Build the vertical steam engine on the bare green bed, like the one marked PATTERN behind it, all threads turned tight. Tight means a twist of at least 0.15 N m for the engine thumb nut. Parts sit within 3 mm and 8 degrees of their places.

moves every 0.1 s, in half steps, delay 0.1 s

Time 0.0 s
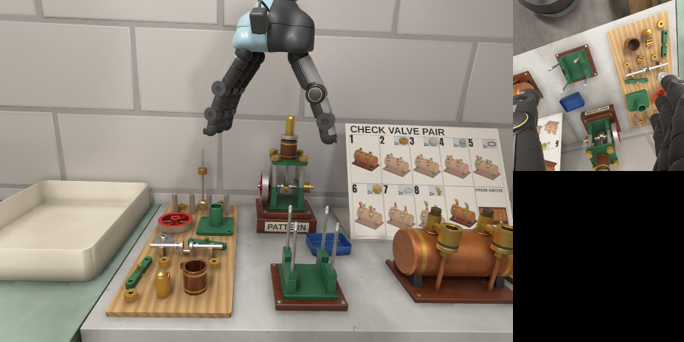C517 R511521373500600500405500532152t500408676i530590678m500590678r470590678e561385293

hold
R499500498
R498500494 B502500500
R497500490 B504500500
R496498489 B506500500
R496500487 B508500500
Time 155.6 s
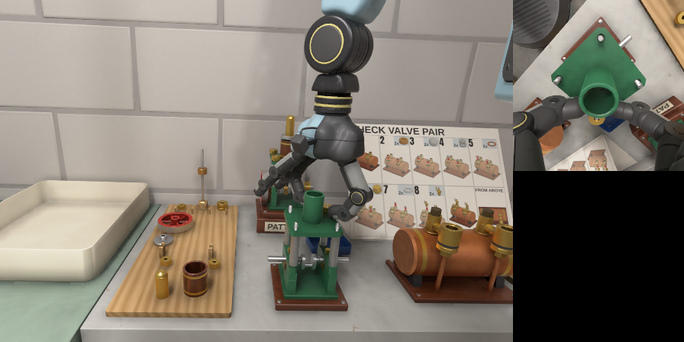C517 R538560377500600500428500569024t500475658i530624657m500522660r470625657e563380349

R521498552t500501500
R481502544t500500501m500493498
R449500506m500497499
R449500464m500499500
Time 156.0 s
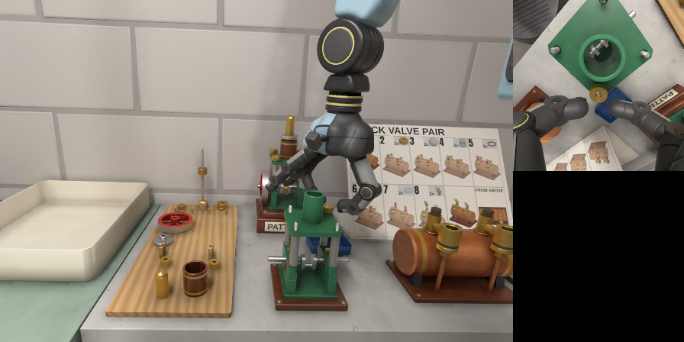C517 R540559385500600500428501569025t500474659i530624657m500522660r470625657e566382352

R477500447t500503498
R514502458t500506497m500501500
R549500495
R553498533t500501500
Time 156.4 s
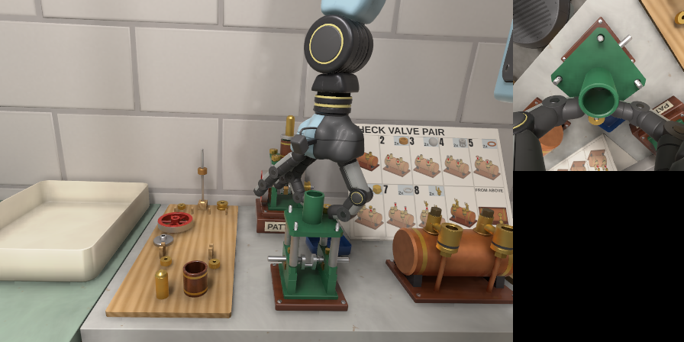C517 R538560376500600500428500569024t500475658i530624657m500522660r470625657e562380349

R519498553m500497499
R481502544m500493498
R451500505m500497499e482508504
R451500465m500499500e463496489
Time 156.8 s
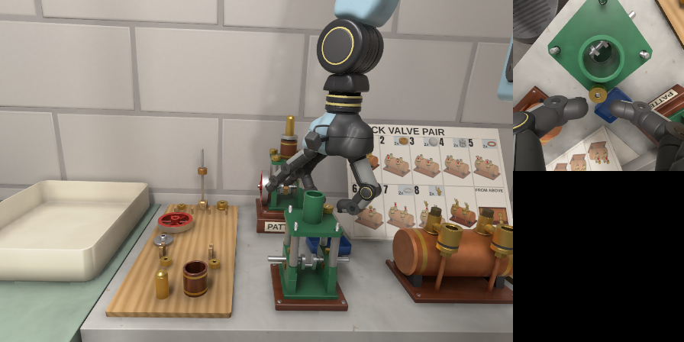C517 R540559385501600500428501569026t500473658i530624657m500523660r470625657e566382352

R474502445e465488482
R511502456t500506498e487486485
R549500495t500503499e526494502
R555498535t500501500e551504515
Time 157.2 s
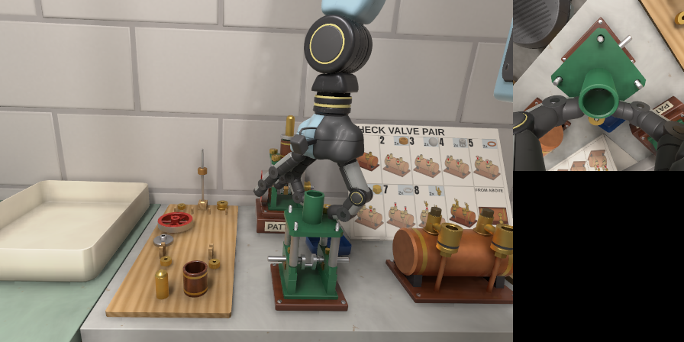C517 R538560376501600500428500569024t500475658i530624657m500522660r470625657e563380350

R520500555e540514519
R482502543m500493497e511518515
R451498505m500498499e473506500
R449498464e451494484
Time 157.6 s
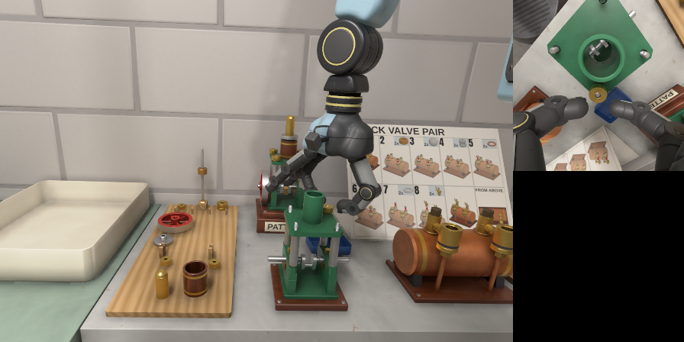C517 R540559385500600500428501569025t500474658i530624657m500522660r470625657e567382352

R473500443e460488479
R511500455t500506497e484486484
R547502495t500503498e526494502
R554500531t500501499e547504514
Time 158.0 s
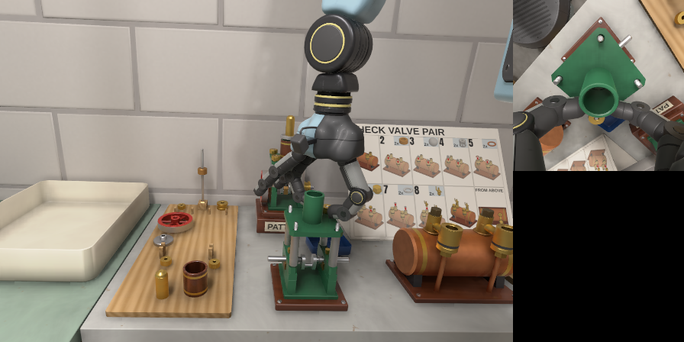C517 R538559376501600500428500569024t500475658i530624657m500522660r470625657e564380350

R522500535e527508512
R485502513498498501500t500500501m500494499e500508506
R473500496500472500500m500495499
R484498495500444500500m500498499
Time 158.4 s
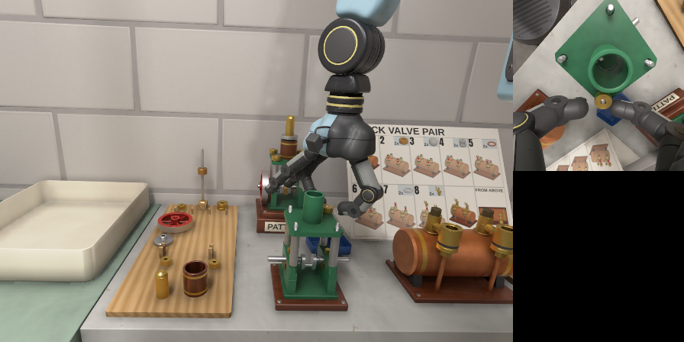C517 R540559381500600500426500567024t500476658i530624657m500523660r470625657e566381351

R500500500500430500500m500500499
R505500503500434500500m500501500
R500500500500458500500
R497500499500484500500
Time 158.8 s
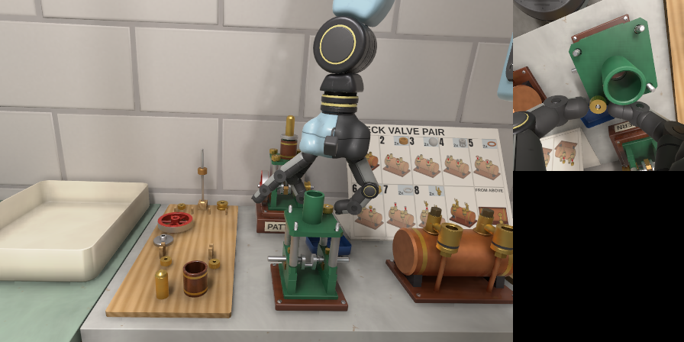C517 R539559381500600500404500527023t500475658i530624657m500522659r470625657e572382353

hold
hold
hold
hold
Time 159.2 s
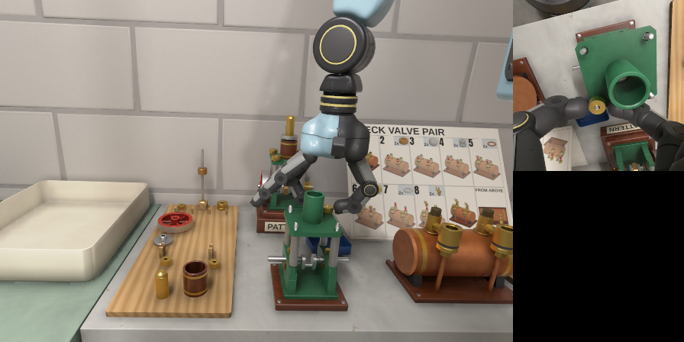C517 R539559381500600500403500524023t500475658i530624657m500522660r470625657e572382353

hold
hold
R502500499
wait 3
Rt500504499m500497500
R500498500t500505499m500495500
Rt500505500
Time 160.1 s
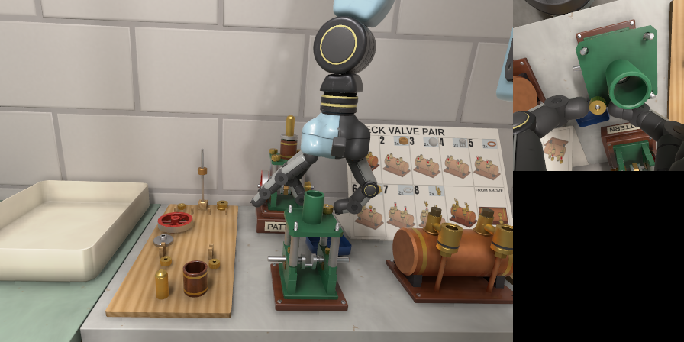C517 R539559381500600500403500524019t500478658i530624657m500520660r470625657e572382353

Rt500499500m500495500
Rt500505497i500498502m500491496r500497502
Rt500511493i500495504m500482489r500493506
Rt500517490i500492506m500475483r500493506
R500500500i500492506m500476485r500492506
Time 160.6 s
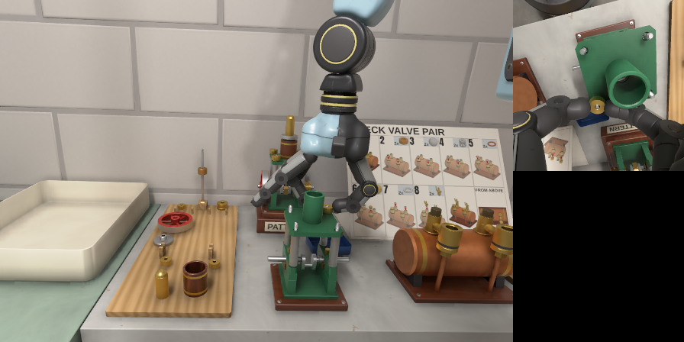C517 R539559381500600500403500524015t500479657i530621660m500517659r470620661e572382353

Rt500518491i500492506m500474484r500492506
Ri500492505r500492506
R500500500500510500500i500492505r500492505
R500502500500524500500t500517490i500492505r500492505
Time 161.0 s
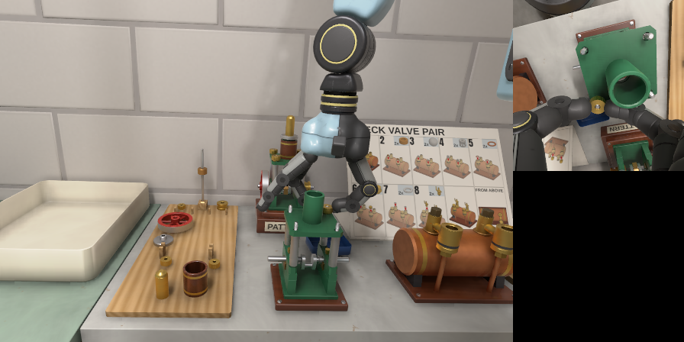C517 R539559381500600500403500524014t500480658i530611667m500517660r470611668e572382353

R500502500500534500500i500494504r500492505
R498502501500540500500i500494504m500473483r500492505
R500502500500536500500i500494504r500494503
R500502500500526500500i500493504r500497501
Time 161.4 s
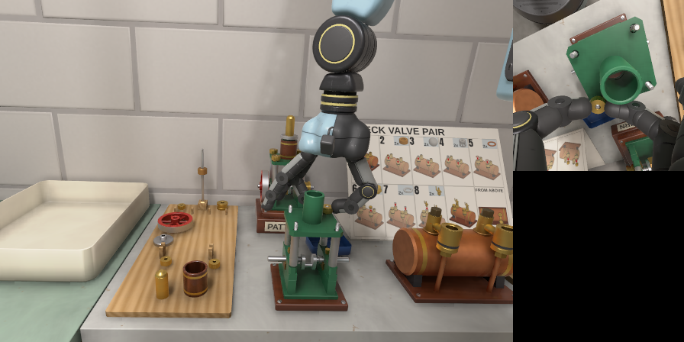C517 R539559381500600500412500547014t500480658i530603672m500517660r470601674e568381352

R500502500500518500500i500493504r500498500
R500502500500514500500r500497501
R500502500500514500500
R500502500500514500500
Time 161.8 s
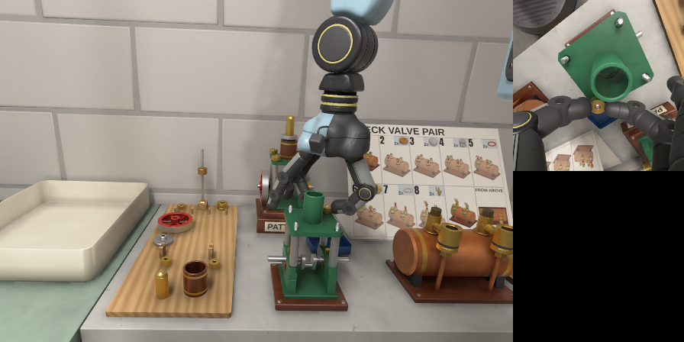C517 R539559381500600500418500557014t500480658i530596676m500517660r470597675e567381351

R500502500500516500500
R500502500500514500500
R500502500500514500500
R500502500500514500500
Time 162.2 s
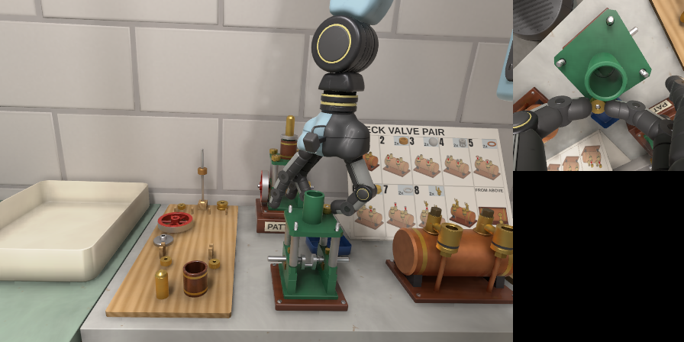C517 R539559381500600500424500565014t500480658i530595676m500517660r470596676e566381351

R500502500500516500500
R500502500500516500500
R500502500500520500500
R500502500501530502500
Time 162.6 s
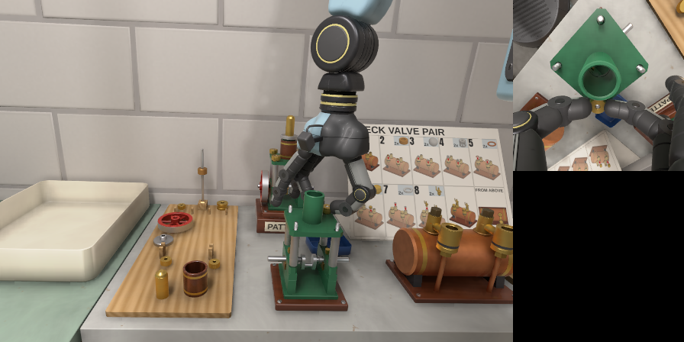C517 R539559381500600500431500572014t500480658i530595676m500517660r470596676e564381350

R499502498501538502500
R499502498500540500500
R499502498500542500500
R499502498500542500500
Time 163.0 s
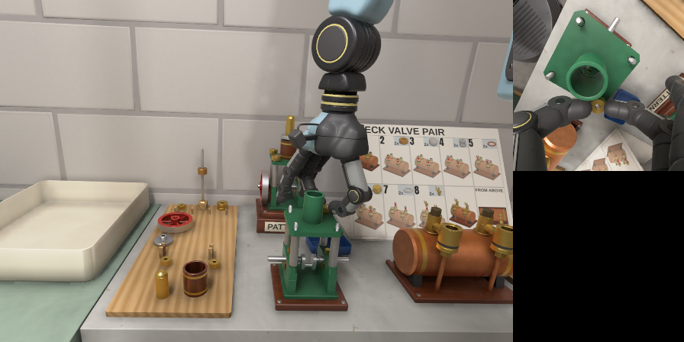C517 R539559381500600500451500587014t500480658i530595676m500517660r470596676e562380349

R499502498500536500500
R500500500500496500500
hold
hold
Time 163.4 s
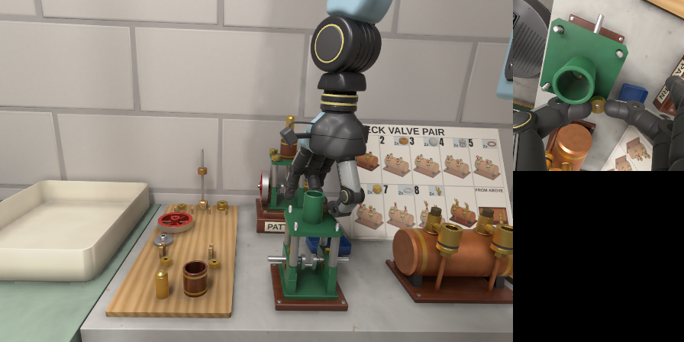C517 R539559381500600500460500592014t500480658i530595676m500517660r470596676e561380349

hold
hold
R500502500500510500500
R499504498500520500500
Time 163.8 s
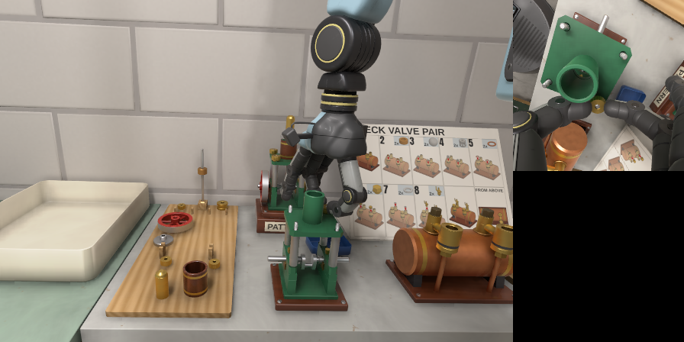C517 R539559381500600500460500592014t500480658i530595676m500517660r470596676e561380349

R499504498500524500500
R499504498500524500500
R499504498500524500500
R499504498500520500500
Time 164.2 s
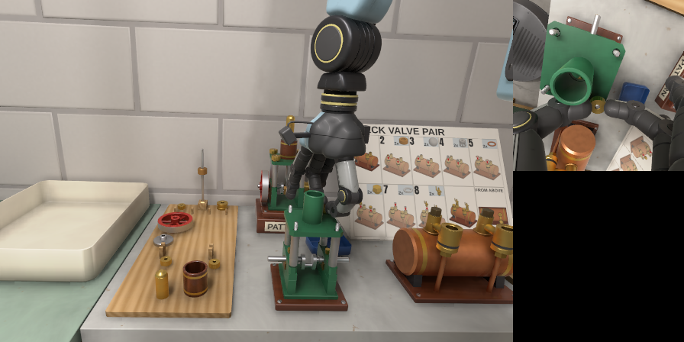C517 R539559381500600500475500597014t500480658i530595676m500517660r470596676e559380348

R499504498500514500500
hold
hold
R501502497t500513493m500479487r500499500
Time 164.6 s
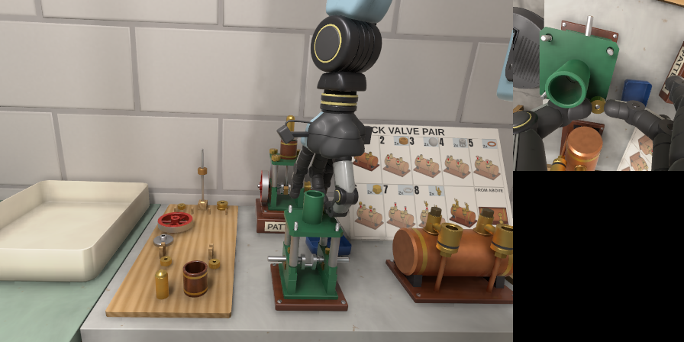C517 R539559381500600500482500598014t500480658i530595676m500517660r470596676e558380348

Rt500504498m500492497
Rt500499500m500499500r500501500
Rm500501500r500501500
R502500499t500498500
R502494499m500501500
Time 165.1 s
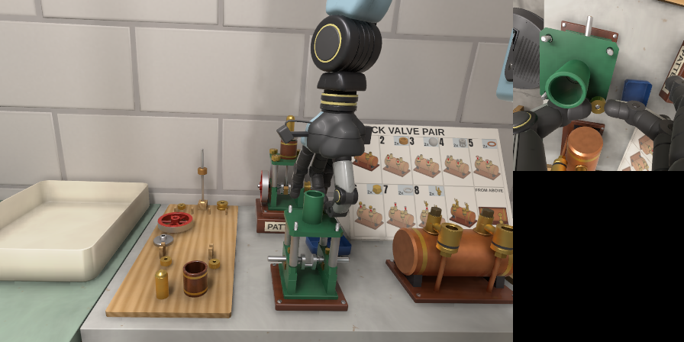C517 R539559381500600500483500599015t500479658i530595676m500518660r470596676e558380348

R500468500t500496500m500503500
R499440498t500496500m500505500
R497420499502502499500i500513493m500504500r500513493
R491420499500506500500t500499500i500517491m500501500r500518489
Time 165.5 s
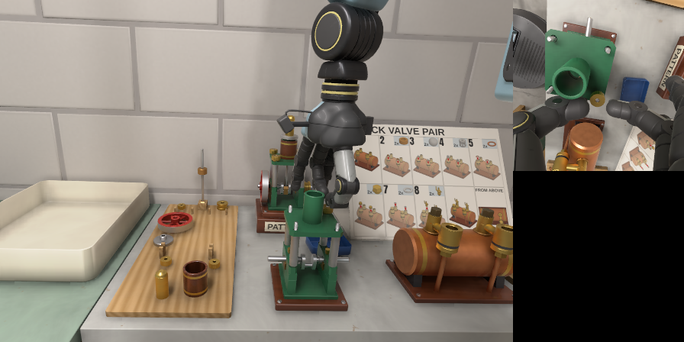C517 R539551381500600500483500599023t500476658i530596676m500522660r470597676e561372342

R463444501500524500500t500497500i500516490m500503500r500519489
R435480502499544498500i500514490r500515489
R414520500501554497500i500512491r500511492
R408548502502558499500i500510492r500507494
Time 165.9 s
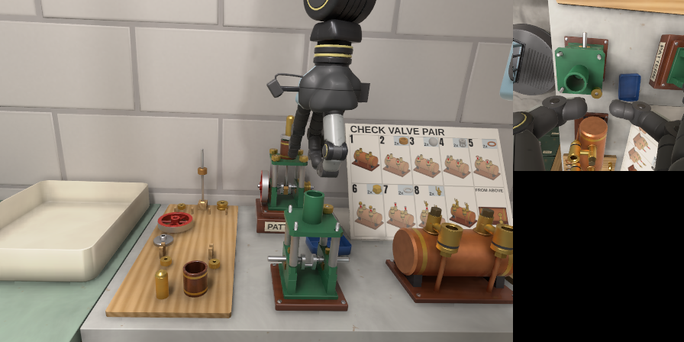C517 R530541381501600501505499600028t500473657i530616664m500524660r470619662e551369335

R413560503504558499500
R413562503504558499500i500502498r500502498
R410562502504558499500i500504497
R410562502504558499500
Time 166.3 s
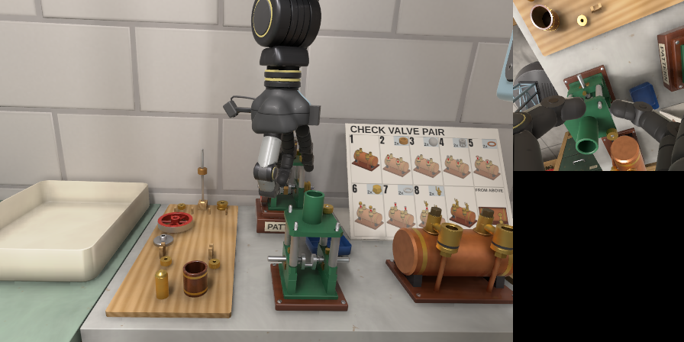C517 R511554382502600502546498589029t500472657i530622660m500525660r470624657e529382335

R415562502504556501500i500502498
R420562500504552501500
R435564502504542499500
R450566501502532499500
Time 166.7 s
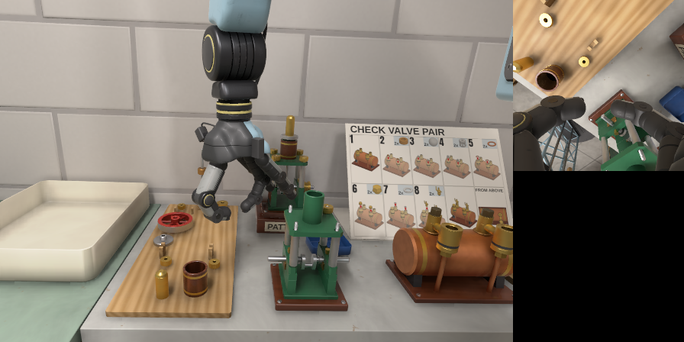C517 R494567382504600502577495564029t500472657i530625657m500525660r470624657e510396331

R469566502503520501500
R485562500503512501500
R496554499
R497544499
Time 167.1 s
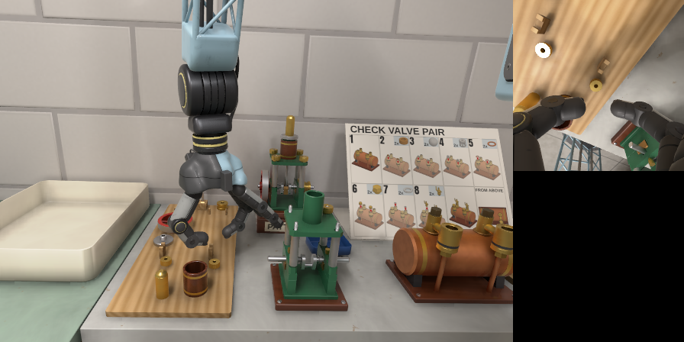C517 R488581382505600502585494552029t500472657i530625657m500525660r470624657e504408333

R500526500
hold
hold
hold
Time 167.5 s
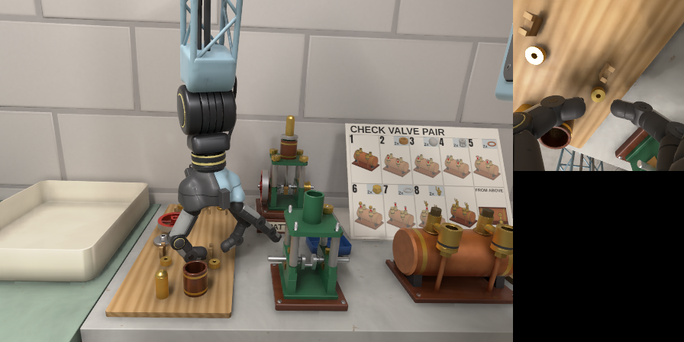C517 R488585382505600503585495552029t500472657i530625657m500525660r470624657e503411334

R503518501500502500500
R503536503t500502501m500498500
R503542501500502500500t500505501m500494500
R500534500t500509500m500495500
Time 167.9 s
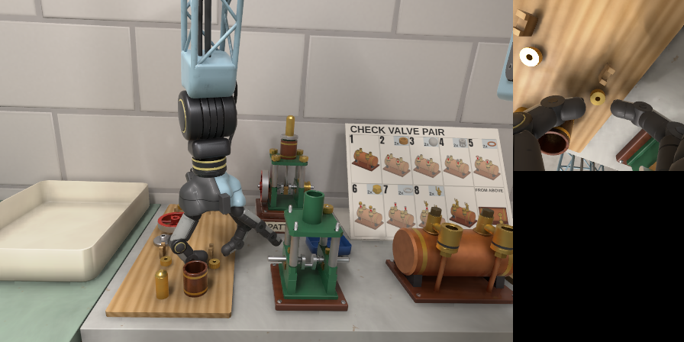C517 R488590383505600503586494552028t500473658i530625657m500524660r470624657e502416336

R502518499t500506500m500495500
R502506499t500503500m500495500
Rt500497500i500499501m500497498r500499501
Rt500498499i500495504m500495496r500495505
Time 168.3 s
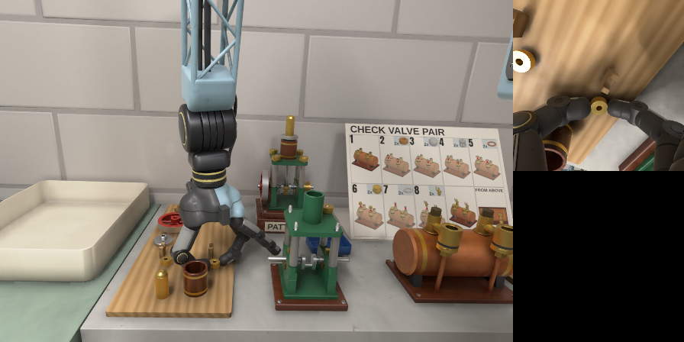C517 R488593382504600503586495551018t500479657i530625657m500520661r470624657e502418337

Rt500500499i500493506m500493496r500493506
Ri500492506m500495498r500493506
Rt500502500i500492506m500494498r500492506
Ri500492506r500492506
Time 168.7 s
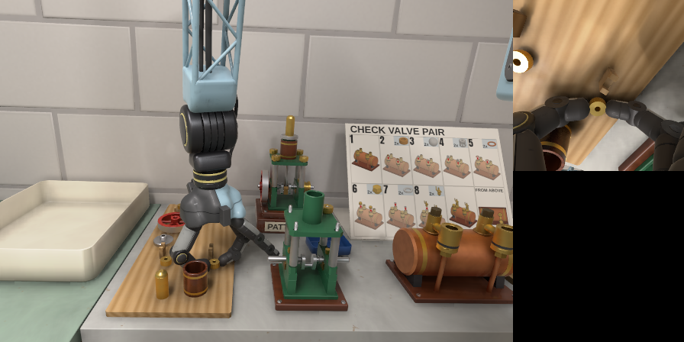C517 R488593383504600503586495551017t500477656i530617663m500518659r470617663e502418337

Ri500492505r500492506
Ri500492505r500492505
Ri500492505r500493504
R500484500i500492505r500495503
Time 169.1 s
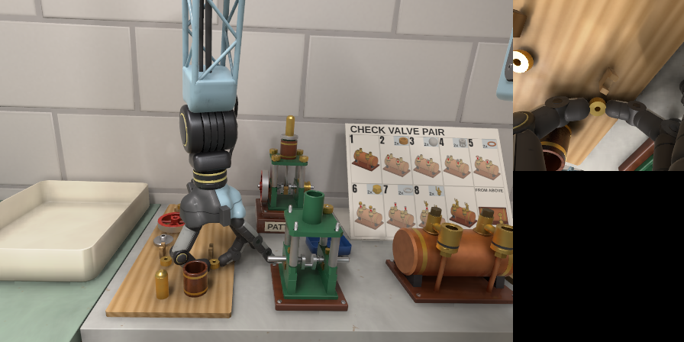C517 R488593383504600503586495551017t500478656i530607670m500518659r470607671e502418337

R500454500i500492505r500494503
R500426500t500504500i500494503m500494498
R504412499
R506410500r500496502
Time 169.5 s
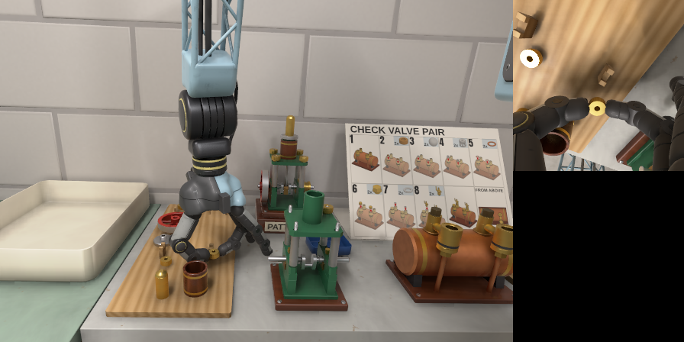C517 R488583382504600503586495551017t500477657i530598675m500518659r470600674e504407333

R513410500500498500500i500498501r500496502
R535420497500492500500
R568432495499484498500
R593444495497480499500t500504498i500498500r500498501e574434514
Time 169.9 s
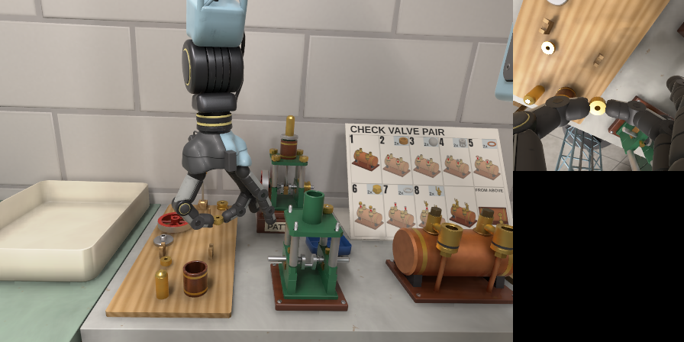C517 R493565382504600504584494554017t500478658i530596676m500518660r470597676e512392329

R601448495497478499500e581436518
R599450495500478500500
R592452493499480498500
R574472495499484498500
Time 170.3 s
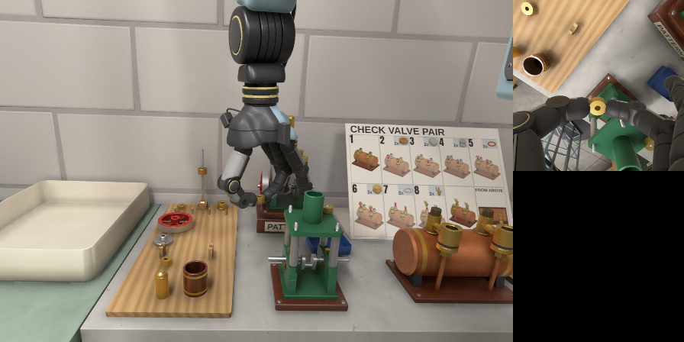C517 R513554381503600504574494567017t500478657i530594676m500518660r470595676e528379331

R547504497499490498500
R525522498
R508516499
R502504499
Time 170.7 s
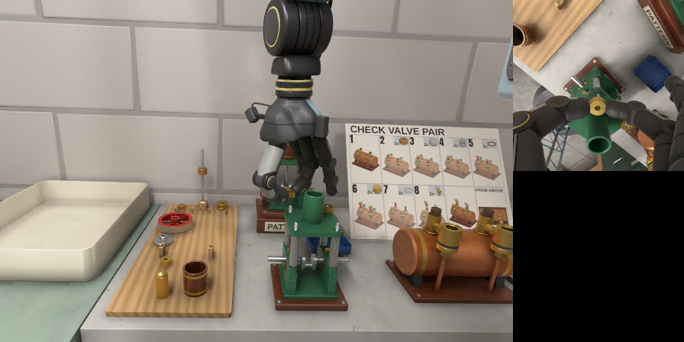C517 R522555381504600504570494572017t500478657i530594676m500518660r470595676e532379334

R500500500500500500500
R500500500
R502502499498498501500
R504506499497498503500
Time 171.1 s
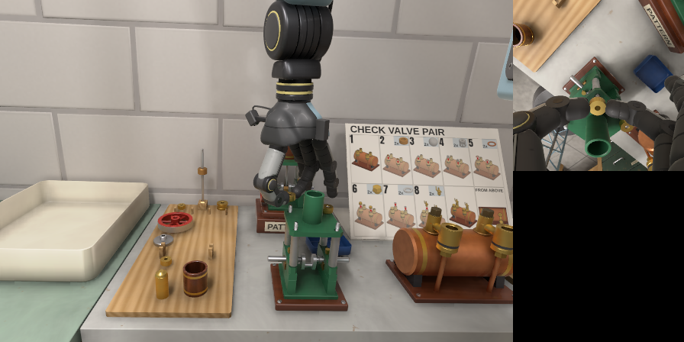C517 R522555381504600504569494572017t500478657i530594676m500518660r470595676e532379335

R506510500495500504500
R504510501497500503500
R500510500499500503500
R499510498
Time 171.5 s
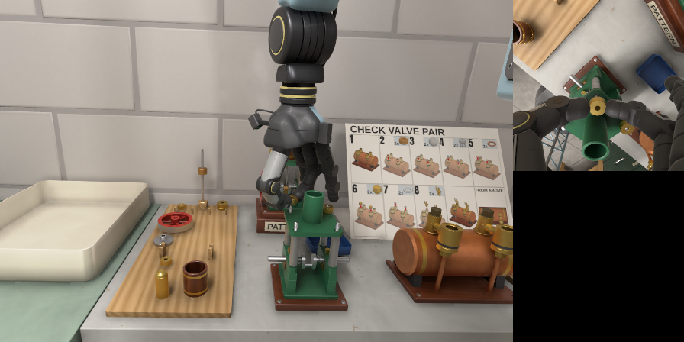C517 R523557381502600502569497572017t500478657i530594676m500518660r470595676e536380338

R500510500
R501510502
R500510500
R500508500
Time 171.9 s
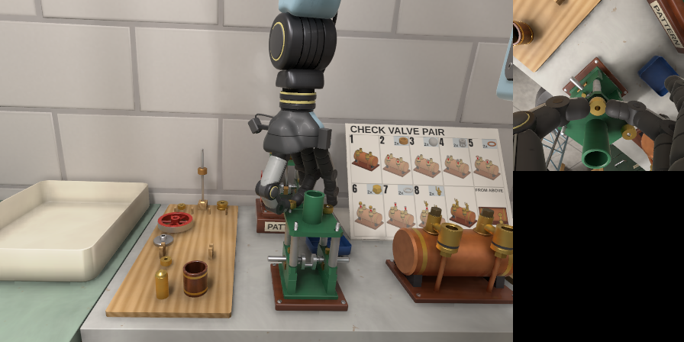C517 R523559381502600502569498572017t500478657i530594676m500518660r470595676e535382339

R500504500
hold
hold
R500500500
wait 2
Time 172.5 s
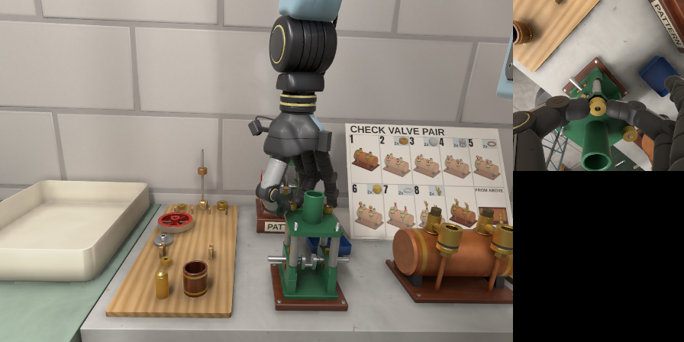C517 R523560380502600502569498572017t500478657i530594676m500518660r470595676e535382339

hold
R500500500
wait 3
R500502500t500503499m500496499
Rt500501500m500499500
R500502500498500501500t500499500m500501500
R500502500499500503500
R500500500499500503500t500499500
R504498499497500503500t500498500m500501500
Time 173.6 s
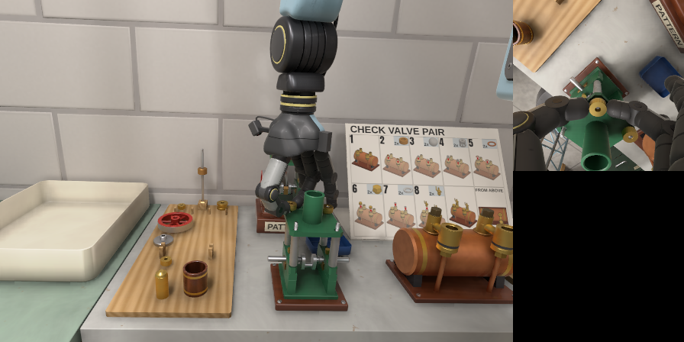C517 R523560380501600501569499572019t500477657i530594676m500519660r470595676e537382340

R522498497t500498500i500502499m500502500r500502499
R536500501t500498500
R509500520
R472500536
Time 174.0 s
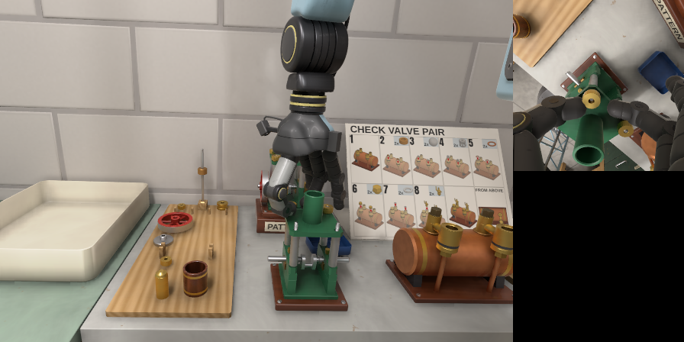C517 R526560381500600499569501572027t500471658i530595675m500521660r470597676e541382342

R449500518t500504498
R457500484t500506498
R497498451i500509496m500501500r500508496
R536498449i500518490r500517490
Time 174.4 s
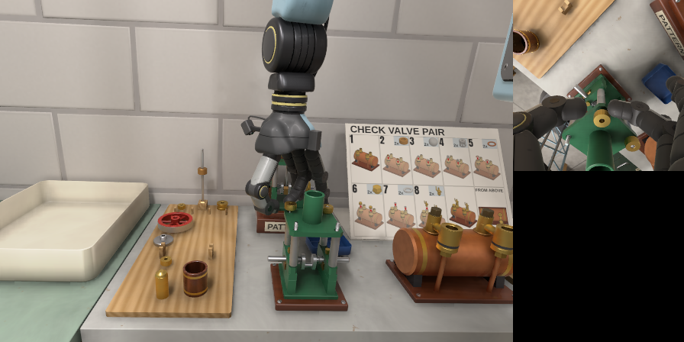C517 R519559380500600500569500572028t500475657i530598674m500526662r470599675e536382340

R556502478t500501501i500517490r500516490
R544500519500500500500m500492497
R505500549i500508495m500497499r500508494
R465500549i500508494m500499500r500508494
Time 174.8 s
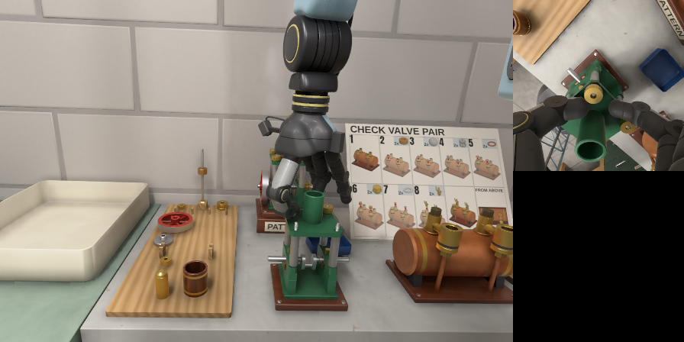C517 R527560380500600499569501573025t500473658i530616664m500522660r470615665e541382342

R446498522m500501500
R456500487t500506498
R497500453t500503499i500502498r500502498
R536498449i500503498r500503498
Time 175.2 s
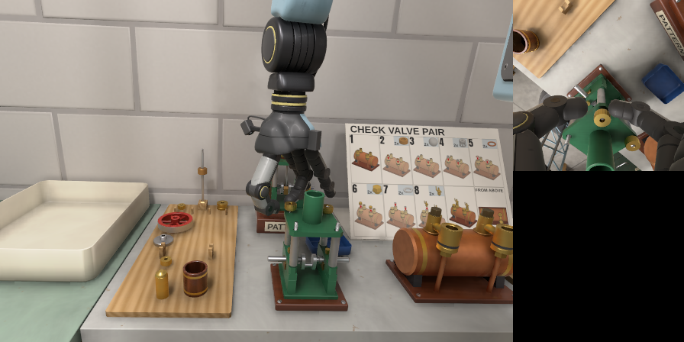C517 R519560380500600500569500573028t500475658i530621660m500527661r470621660e535382340

R556500478t500500499
R544502519t500499500m500492498
R505500549m500497499r500501499
R465500549i500500499m500499500
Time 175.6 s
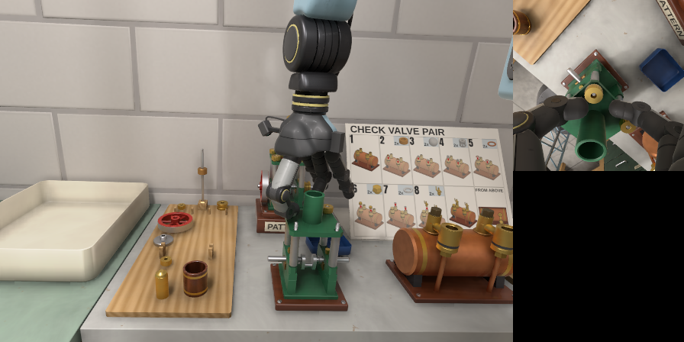C517 R527560380500600499569501573026t500473658i530624658m500522660r470624658e540382342

R446498522
R457500484t500506498i500502498
R497500453i500503497
R535498451i500503497
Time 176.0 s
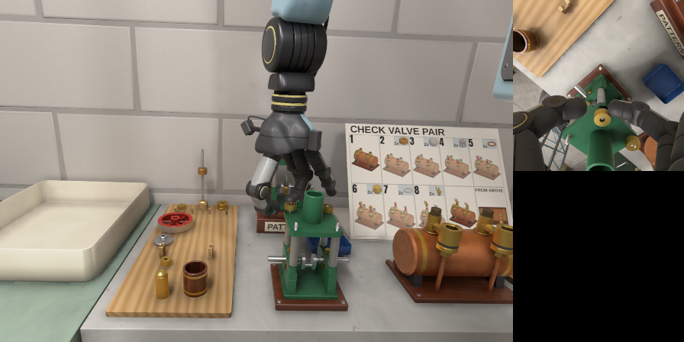C517 R519560380500600500569500573029t500475658i530621660m500527662r470624657e535382339

R554500478i500503497
R544500519i500503497m500493497
R505500549i500503497m500498499
R465502549r500501499
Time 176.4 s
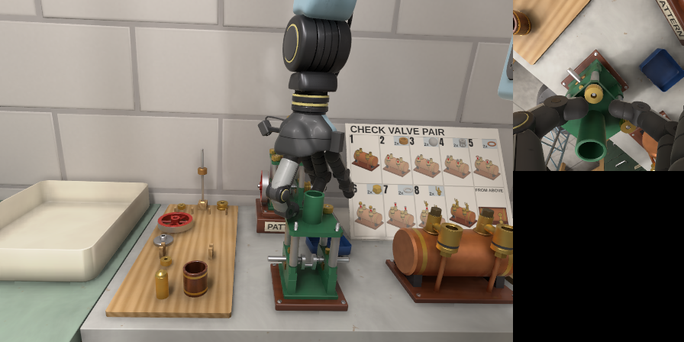C517 R527560380500600499569501573026t500473658i530619662m500522660r470624657e540382342

R446498522i500503497
R458500486i500503497
R497500453i500503497
R534498449t500501500i500504496
